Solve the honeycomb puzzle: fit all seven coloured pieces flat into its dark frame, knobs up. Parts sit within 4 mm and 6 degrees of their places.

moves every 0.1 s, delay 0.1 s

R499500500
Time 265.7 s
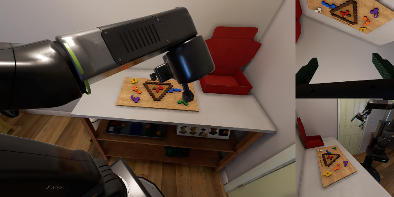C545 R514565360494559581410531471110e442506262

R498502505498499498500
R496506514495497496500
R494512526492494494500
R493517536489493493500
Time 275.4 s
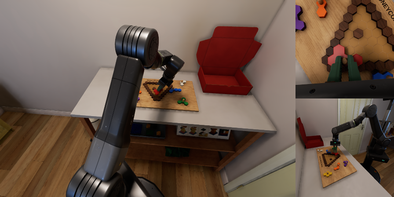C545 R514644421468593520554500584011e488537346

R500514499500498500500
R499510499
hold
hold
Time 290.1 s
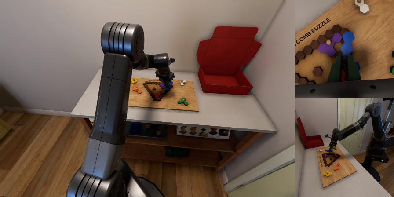C545 R527641433521593532584500446011e478534347

R488499496500481500500
R488499496500480500500
R487499496500480500500
R487499497500481500500
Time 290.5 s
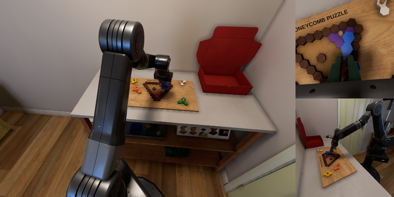C545 R523641432512592536595500469011e478533345

R488499497500481500500
R488499496500480500500
R487499496500480500500
R487499496500481500500
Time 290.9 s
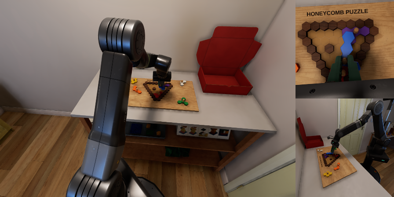C545 R517641431501592538600500498011e479531343

R487499497500481500500
R488499497500480500500
R488500496500480500500
R487501496500481501500
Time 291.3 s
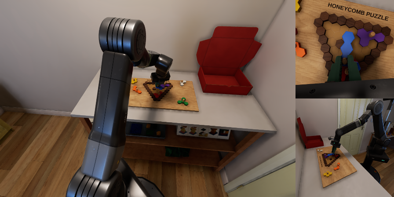C545 R512641430490592537596500527011e479531343

R488502496500481501500
R489504497500481500500
R492508497500483500500
R494511498500486500500
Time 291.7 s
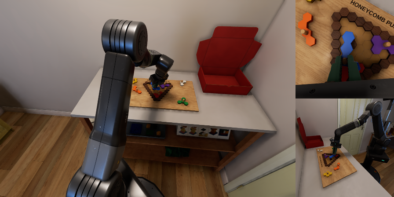C545 R507643428480592532585500553011e480532344

R497514498500492500500
R499514498
R499509498
R500503499
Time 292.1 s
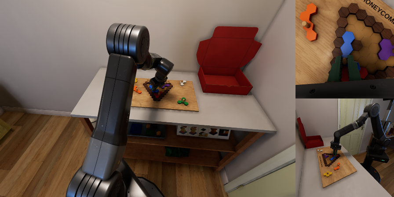C545 R506649428476592530579500561011e482536347

hold
hold
R500500499
R500502499
R500504499
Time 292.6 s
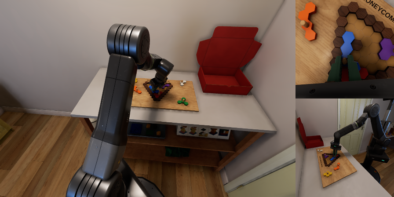C545 R506650428476592530579500561011e482536348

R500505499
R499506499
R499506499
R500504499
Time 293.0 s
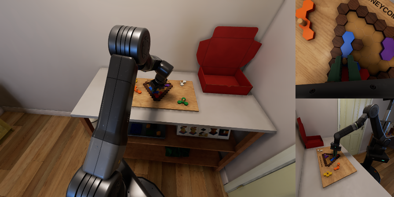C545 R506652428476592530579500561011e483538349

R500501499
hold
hold
R500500499500500500510
R500500499500500500509
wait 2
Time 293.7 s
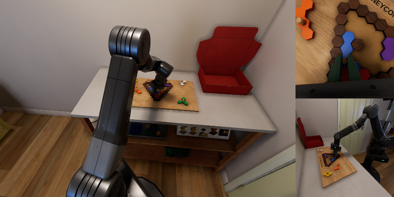C545 R506653428477592530579500561021e483538349

R499494499
R499484499
R496477502500499500508
R490475507
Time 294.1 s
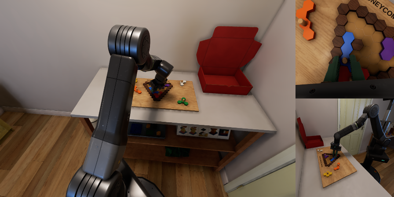C545 R506650428477592530579500561020e482537348

R482480514500499500500
R474486521501498500500
R468492527501497500500
R464496530
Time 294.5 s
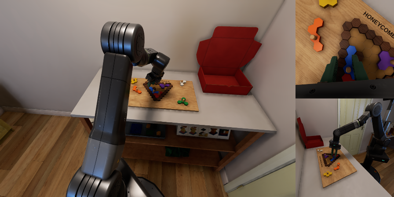C545 R499642434476592530578500563028e478535348

R463498531500498500500
R462499532500498500500
R464501530501498501500
R466503528501498501500
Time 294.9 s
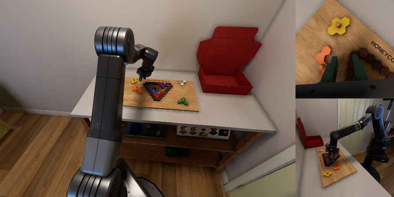C545 R483641448475593529576500566028e470540355

R472507523501498500500
R479512517501498500500
R488511509
R495505503
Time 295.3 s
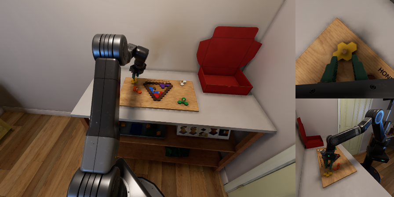C545 R470645459474592529573500568028e464549362

hold
hold
R500499499500499500500
hold
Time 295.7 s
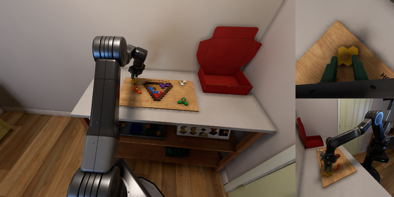C545 R470646459473592529573500568028e464549362

R500499498500500500500
R499503499
R497509502
R496513504
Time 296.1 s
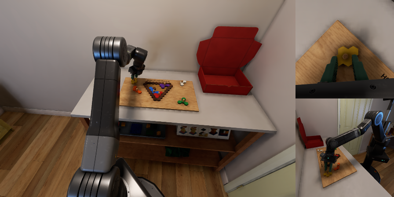C545 R469647460473592528573500568028e464549363

R497513503
R498509501500500500472
R499504499
hold
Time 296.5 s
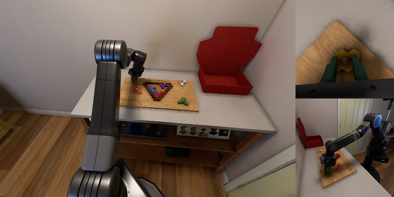C545 R468652461473592528573500568028e463553365

hold
R500499499
hold
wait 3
R500491499
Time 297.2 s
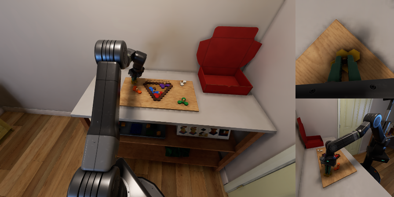C545 R468653461473592528573500568011e463553365

R500483499500501500500
R502477498500506500500
R505477497500511500500
R508482496501516500500
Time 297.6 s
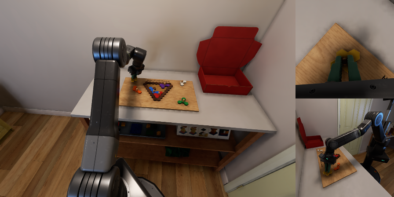C545 R469646461475592530577500564011e463550363

R510488495501518500500
R512493494500519500500
R513495494500520500500
R513496494500520500500
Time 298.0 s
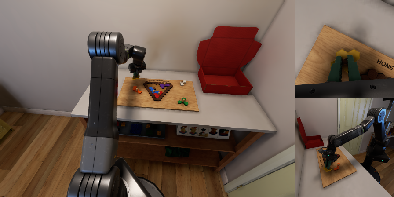C545 R474642459484592536591500541011e462544359

R513498493500519499500
R513499493500519499500
R513498493500519500500
R513498493500520500500
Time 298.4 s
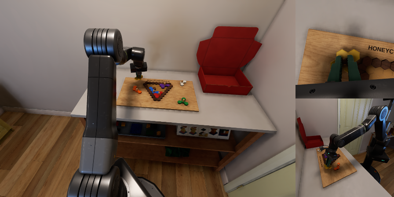C545 R479641457495592539599500513011e462541356

R513499493500520500500
R513499494500519500500
R513499494500519500500
R513499493500520500500
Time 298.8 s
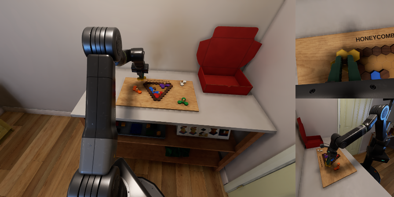C545 R485641455506592538599500483011e461540355

R513499493500520499500
R513499493501519499500
R513499493501519500500
R514499493500520500500
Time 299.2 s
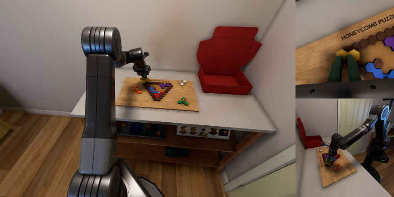C545 R491641452518592535590500456011e461540355

R514499493500520500500
R513500493500519500500
R512501493500519500500
R512502493500520500500
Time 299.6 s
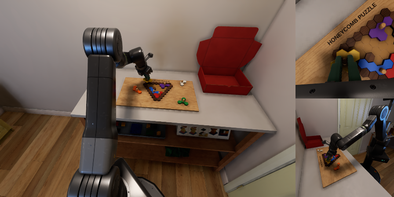C545 R497641450527592528573500431011e461540356

R511503494500519500500
R509506495500517500500
R506511496500514499500
R503515497500508500500
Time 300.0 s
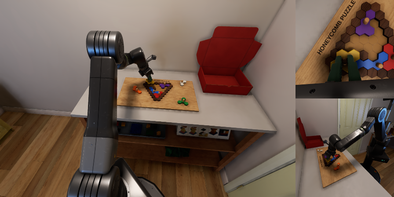C545 R501644448533592520552500414011e462543358

R500514499
R500508498
hold
hold
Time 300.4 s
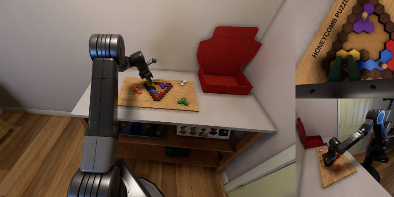C545 R501649447534592518548500412011e462547361

R500499499
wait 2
R500500499
R500502499
R500504499
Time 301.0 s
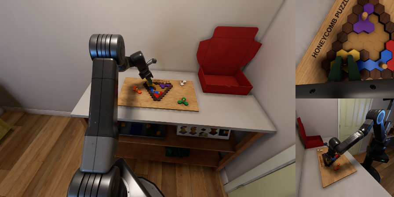C545 R501649448534592518548500412011e462547361

R500505499
R499506499
R499506499
R500506499
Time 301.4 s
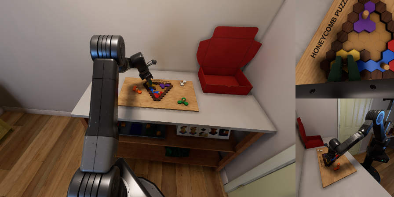C545 R501651448534592519548500412011e462548362

R500501499
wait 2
R500500498500500500510
R500500498500500500509
hold
